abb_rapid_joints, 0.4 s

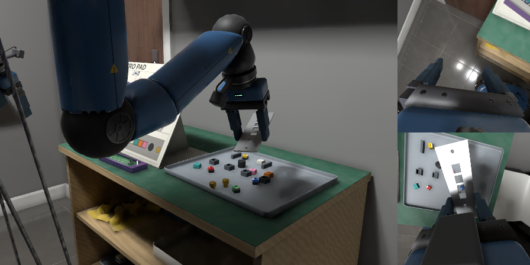R joints 23 -7 125 0 -98 -16, 421 -358 134, 32 -14 -94, -13 -99 10, 52. L joints 20 -8 127 0 -91 150, 445 350 148, 44 16 -88, -12 -96 -24, 94. Torso joints 705. Camera -311 -495 329, 91 32 -25, 33 -94 0
T_ROB_R: MoveAbsJ [22.6,-6.8,125.2,-0.3,-97.8,-16.1], vmax, fine, tool0;
T_ROB_R: g_MoveTo 51.6;
T_ROB_L: MoveAbsJ [20.2,-7.8,126.6,0.1,-90.7,149.8], vmax, fine, tool0;
T_ROB_L: g_MoveTo 94.0;
Set_torso [705.0];

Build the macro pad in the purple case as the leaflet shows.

T_ROB_R: MoveAbsJ [4.2,-16.0,132.6,-0.2,-89.7,-22.8], vmax, fine, tool0;
T_ROB_R: g_MoveTo 41.6;
